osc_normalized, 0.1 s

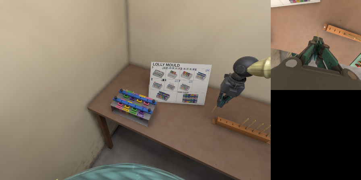R 720 -236 232, 0 0 -100, -9 -100 0, 1. Base. Camera 126 28 779, 66 26 -71, 37 -93 0

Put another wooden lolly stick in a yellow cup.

[-0.013, 0.142, 0.026, 0.008, 0.000, 0.014, 1.00, 0.000, 0.000, 0.000]
